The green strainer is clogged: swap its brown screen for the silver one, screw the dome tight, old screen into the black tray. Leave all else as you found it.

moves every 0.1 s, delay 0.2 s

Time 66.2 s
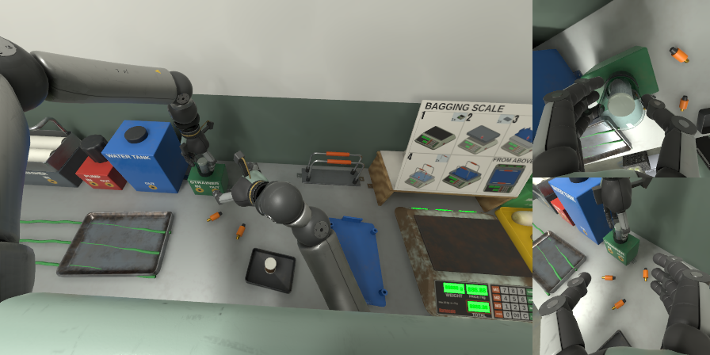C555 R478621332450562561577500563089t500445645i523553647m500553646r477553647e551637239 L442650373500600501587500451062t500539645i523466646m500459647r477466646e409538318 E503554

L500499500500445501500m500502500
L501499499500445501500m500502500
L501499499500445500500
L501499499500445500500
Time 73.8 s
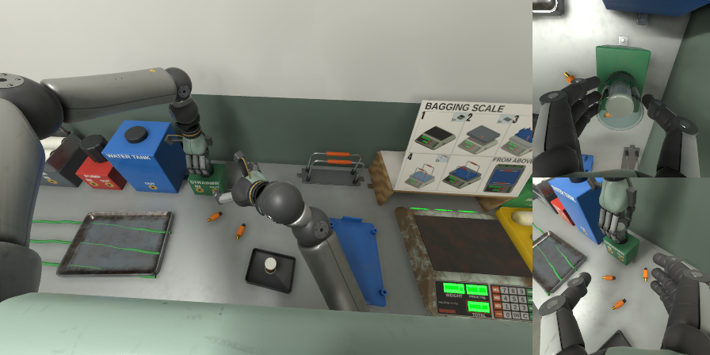C555 R478621332450562561577500563089t500445645i523553647m500553646r477553647e551637239 L442650374500600500497500600060t500540645i523463646m500462646r477462647e405550317 E503554

L501499499500448500500e501500501
L500500498499448500500
L501496500500448500500e502498501
L501500498499447500500e502502501
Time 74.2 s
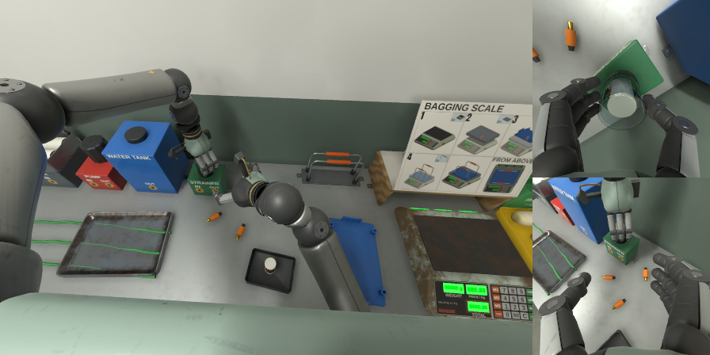C555 R478621331450562561577500563089t500445645i523553647m500553646r477553647e551637239 L442651373500600499427501568060t500540645i523463646m500462646r477462647e404551317 E503554

L501498499500448500500e501499500
L500499498500448501500
L500499498500448501500e501500502
L501500499500448500500
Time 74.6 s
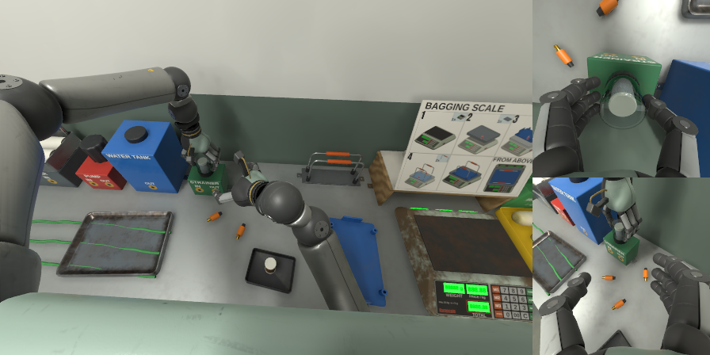C555 R478621332450562561577500563089t500445645i523553647m500553646r477553647e551637239 L442650374501600500400501496060t500540645i523463646m500462646r477462647e404551317 E503554

L501498500500448500500e502499502
L500499498500447500500
L502498499500448500500e502499501
L501500498500448500500t500497500i500503500m500503500r500503499e502499500
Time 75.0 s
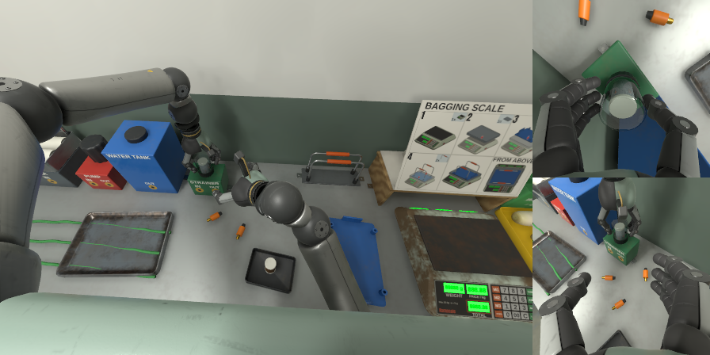C555 R478621332450562561577500563089t500445645i523553647m500553646r477553647e551637239 L442650374501600500433500426060t500540645i523463646m500462646r477462647e404551317 E503554

L501498500500447500500t500493500i500505500m500507500r500505499
L500499498500457500500t500490501m500505501r500505500
L501499499500478500500t500500501i500505500m500505500r500505500
Lt500501500i500504501m500499500r500504501
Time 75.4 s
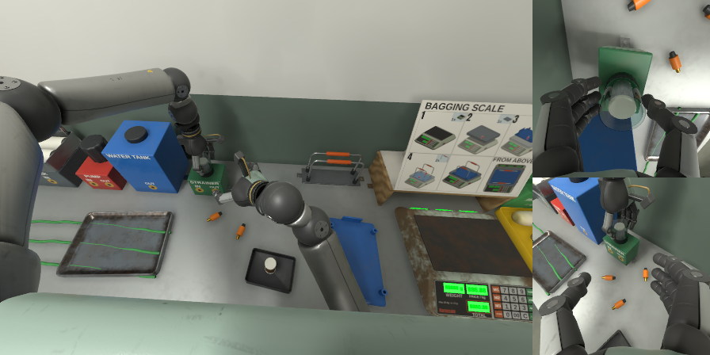C555 R478621332450562561577500563089t500445645i523553647m500553646r477553647e551637239 L442650374501600500506500400056t500538645i523464646m500464646r477464646e403552317 E503554

Li500504500m500500499r500505500
L501499499t500495499i500501500m500502499r500501500
Lt500483497i500505499m500509499r500506499
Lt500473493i500510498m500514498r500510498
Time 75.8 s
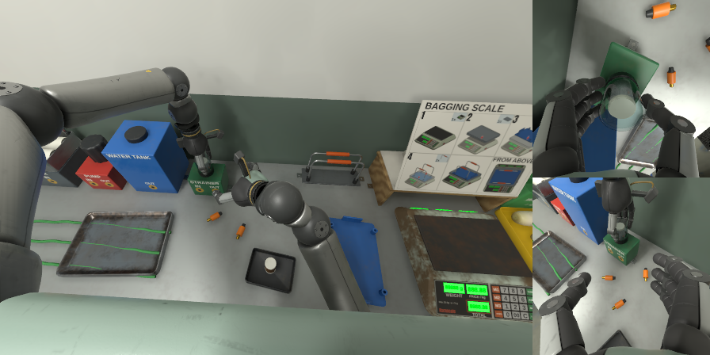C555 R478621332450562561577500563089t500445645i523553647m500553646r477553647e551637240 L442650374501600500525500403056t500538645i523469647m500464647r477469647e403553317 E503554

L501498499501510500500t500471491i500512497m500516497r500512497
L500499500501532500500t500471490i500511497m500520496r500513496e503491502
L500499500500548500500m500521496r500514497
L500498501500553500500i500510498r500514497
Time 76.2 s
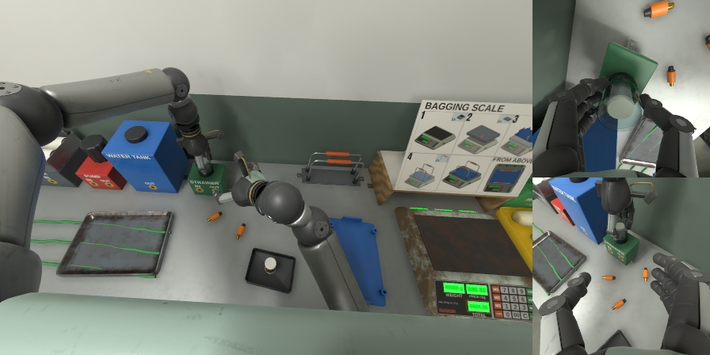C555 R478621332450562561577500563089t500445645i523553647m500553646r477553647e551637240 L442650373501600500523500403052t500534645i523474646m500465646r477472646e403553317 E503554

L501498501500554500500
L501498501501555500500
L501499501501555500500e508487503
L501499501500554500500
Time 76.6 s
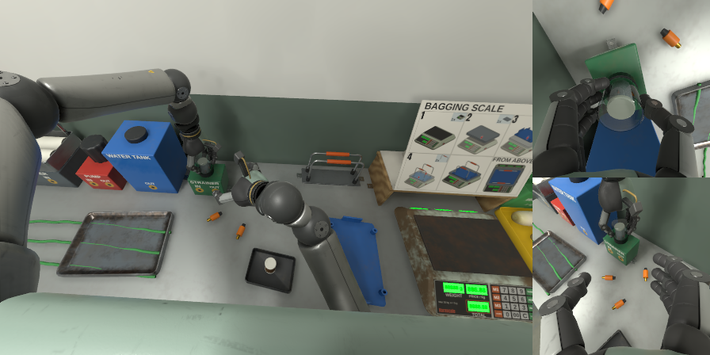C555 R478621332450562561577500563089t500445645i523553647m500553646r477553647e551637240 L442651373501600500447500415051t500534645i523475646m500465646r477473646e404549317 E503554

L501498501500554500500
L501499501500555500500
L502499501501554500500e506495502
L502498501501554500500e502501501
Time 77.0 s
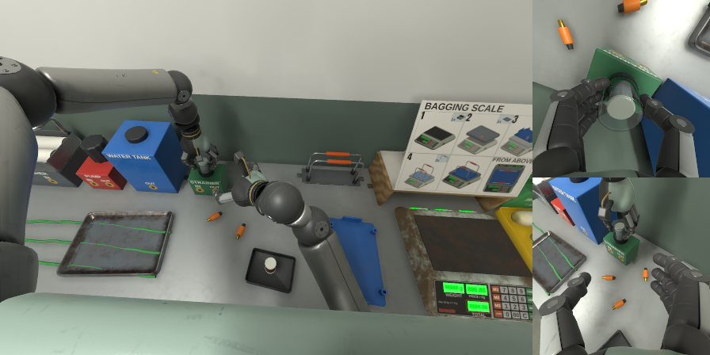C555 R478621332450562561577500563089t500445645i523553647m500553646r477553647e551637240 L442651373501600499404500471051t500534645i523475646m500465647r477473646e407544318 E503554

L502498501501552500500
L502499500500547500500e504502502
L503498500500542500500
L503498500501538500500e502501501
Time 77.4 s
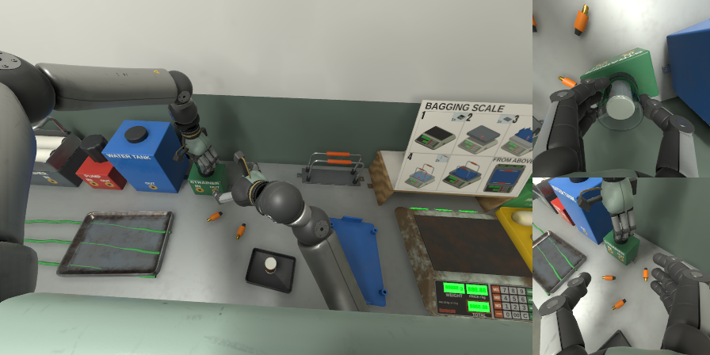C555 R478621332450562561577500563089t500445645i523553647m500553646r477553647e551637240 L442651373500600499418501557051t500534644i523475646m500465647r477473646e408542318 E503554

L503498500501534500500
L503498499500533500500
L503498499500529500500e502502501
L501499499500489500500e499503500
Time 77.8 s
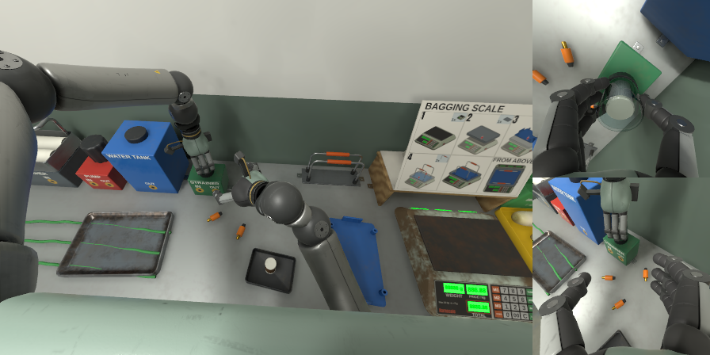C555 R478621332450562561577500563089t500445645i523553647m500553646r477553647e551637239 L442651373500600499456501590051t500534644i523475646m500465647r477473646e408542318 E503554

hold
hold
hold
hold
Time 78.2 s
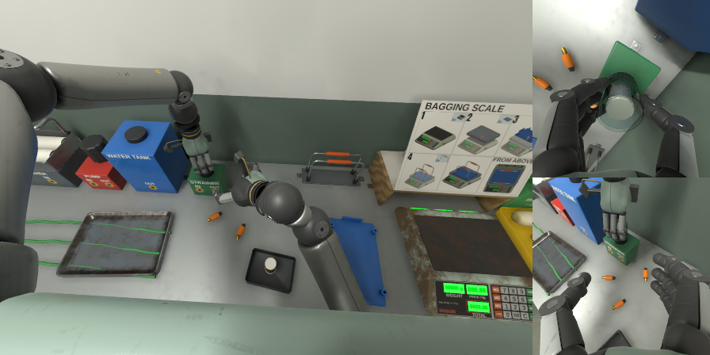C555 R478621332450562561577500563089t500445645i523553647m500553646r477553647e551637239 L442651374500600499463501593051t500534644i523475646m500465647r477472647e408542318 E503554

L502499499501503500500
L502499499501506500500
L501499499500507500500
L502499499500508500500e501504501
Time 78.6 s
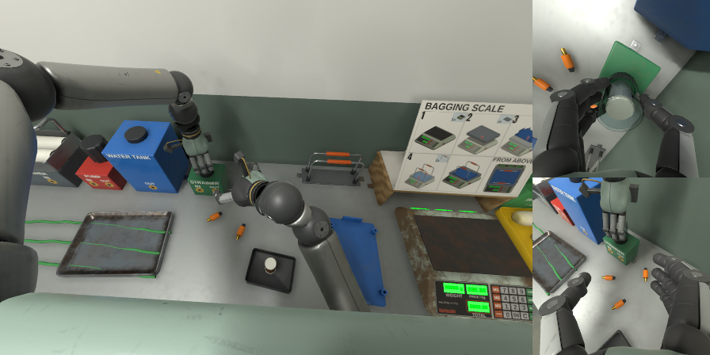C555 R478621332450562561577500563089t500445645i523553647m500553646r477553647e551637239 L442651374500600499467501594051t500534644i523475646m500465647r477472647e408542318 E503554

L502499499501509500500
L501499498501509500500
L501499498500509501500
L502499498500509501500
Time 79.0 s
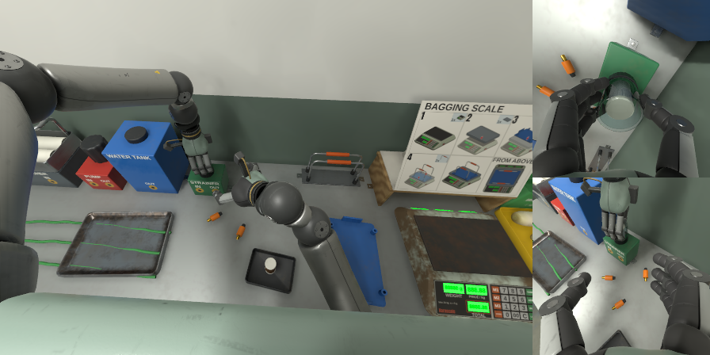C555 R478621332450562561577500563089t500445645i523553647m500553646r477553647e552637240 L442651374500600499477501597051t500534644i523475646m500465647r477472647e408543318 E503554

L501499498500509500500
L501499498501509500500
L502499498501510500500
L502499498500510500500
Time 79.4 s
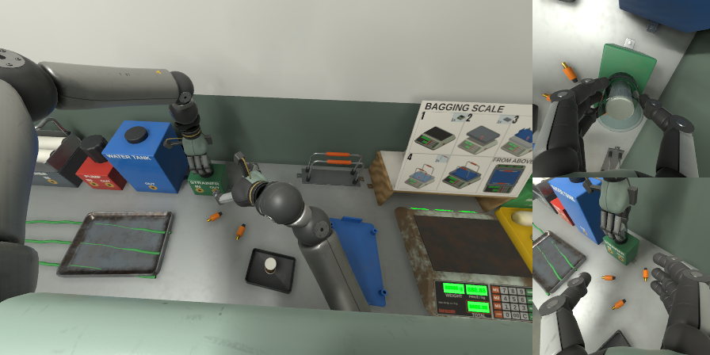C555 R478621331450562561577500563089t500445645i523553647m500553646r477553647e552637239 L442651374499600499489501599051t500534644i523475646m500465647r477473646e408542318 E503554

L501499498500498500500
hold
hold
hold
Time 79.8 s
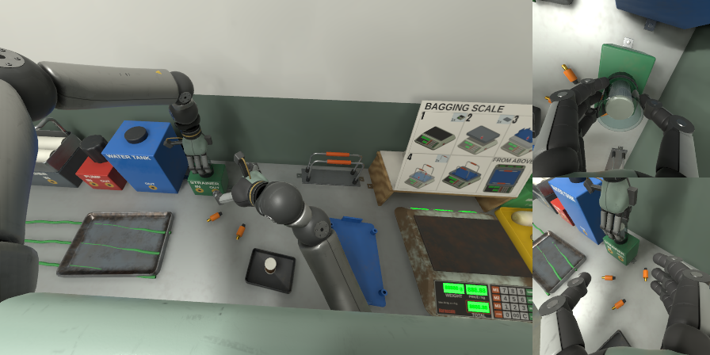C555 R478621331450562561577500563089t500445645i523553647m500553646r477553647e551637239 L442651374499600499490501599051t500534644i523475646m500465647r477473646e408542318 E503554

hold
L501498498t500483496i500506498m500513498r500508498
Lt500497500i500501500m500502500r500501500
Lt500501500i500499500m500499500r500499500
L500498499
Li500499500m500499500r500499500
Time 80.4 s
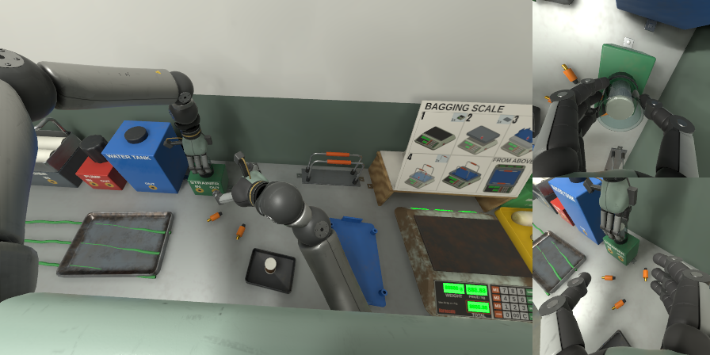C555 R478621331450562561577500563089t500445645i523553647m500553646r477553647e552637239 L442651373499600499491501600052t500534644i523475646m500465647r477473646e408542318 E503554

L501496499t500500499i500499500m500499500r500499500
L501488499t500503500i500496500m500496500r500496500
L500477499t500508500i500487500m500493500r500488500
L500464498t500511501i500480500m500490500r500485500
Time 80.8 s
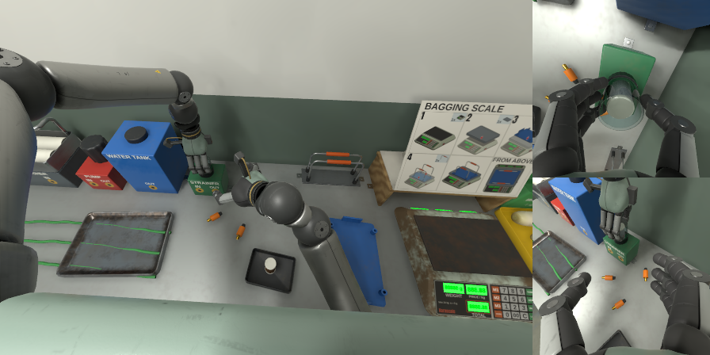C555 R478621331450562561577500563089t500445645i523553647m500553646r477553647e552637240 L442650373499600499491501600057t500537644i523473646m500463647r477471647e408542318 E503554

L500457495501500501500t500501500i500493500m500499500r500496500
L496456489507500501500t500501500i500497500m500499500r500498500
L492459482513500501500t500503500i500498500m500497500r500497500
L487464474520500502500t500507500i500493500m500493500r500492500e451488464
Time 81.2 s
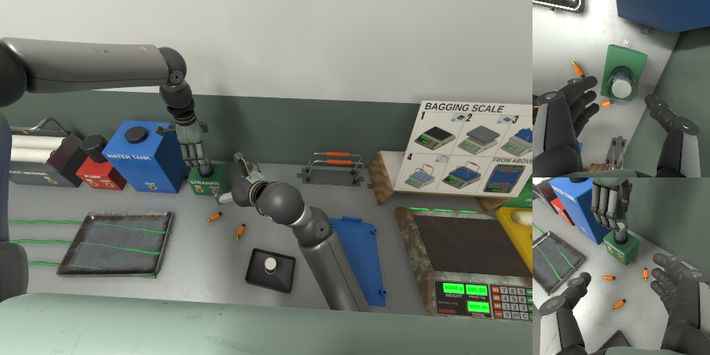C555 R478621331450562561577500563089t500445645i523553647m500553646r477553647e551637239 L441634373499600502491498600070t500544645i523459646m500456647r477460647e405534316 E503554

L483468469526500503500t500511500i500490500m500490500r500489500e447497457
L484471467526500503500t500512500i500489500m500489500r500488500
L487474469524500502500t500513500i500488500m500488500r500488500
L491480477519500502500t500509500m500492499
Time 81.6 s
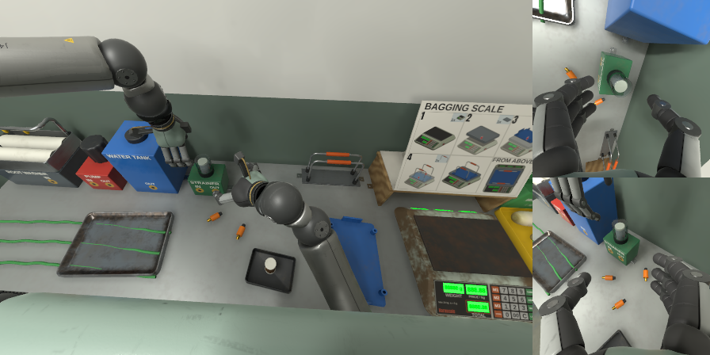C555 R478621332450562561577500563089t500445645i523553647m500553646r477553647e552637240 L435619362496594534491466593083t500550645i523452647m500449647r477452647e384528300 E503554

L495488485512500502500t500505500m500496499
L498494492506500501500m500500499
Lm500502500
hold
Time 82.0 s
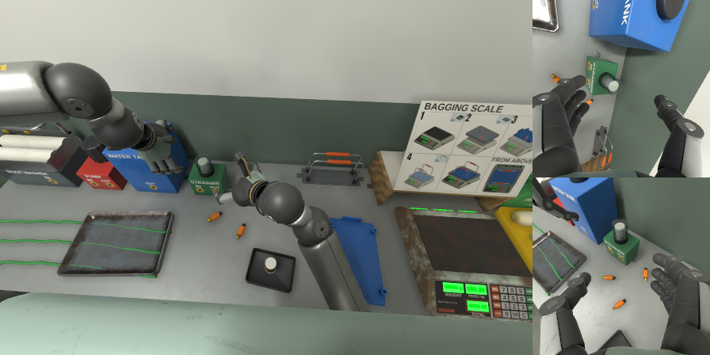C555 R478621332450562561577500563089t500445645i523553647m500553646r477553647e551637240 L431611355494582556492443582101t500559645i523443647m500440647r477443647e372530287 E503554

hold
hold
hold
hold
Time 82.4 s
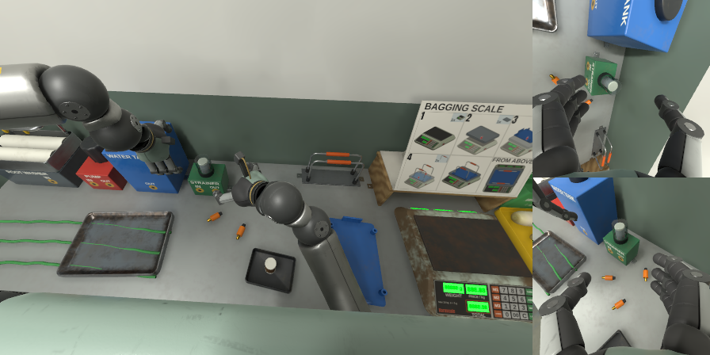C555 R478621332450562561577500563089t500445645i523553647m500553646r477553647e551637240 L430611354494582557492443582100t500560645i523442647m500442647r477443647e371530286 E503554

hold
hold
hold
hold
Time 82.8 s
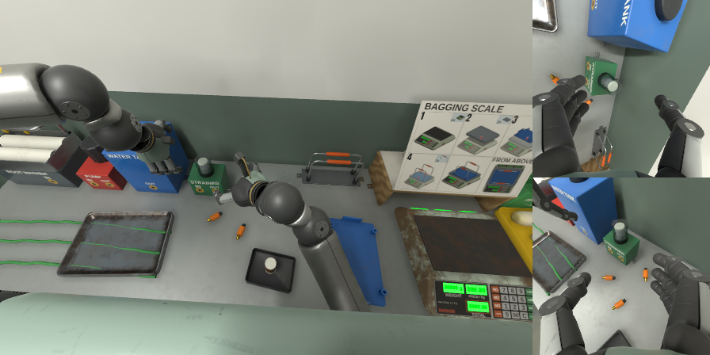C555 R478621332450562561577500563089t500445645i523553647m500553646r477553647e552637240 L430611354494582557492443582100t500560645i523442647m500442647r477443647e371530286 E503554

hold
hold
hold
hold
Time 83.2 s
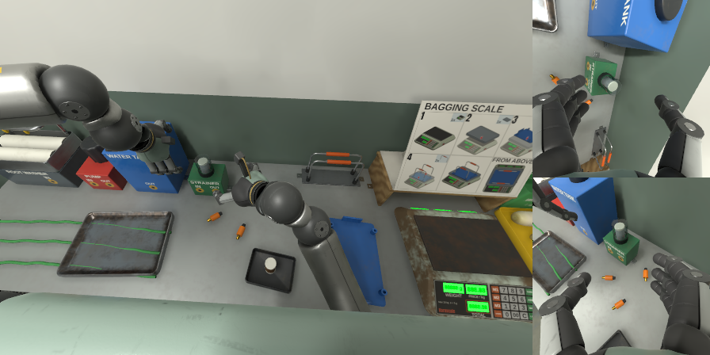C555 R478621332450562561577500563089t500445645i523553647m500553646r477553647e552637240 L430611354494582557492443582100t500560645i523442647m500442647r477443647e371530286 E503554

done
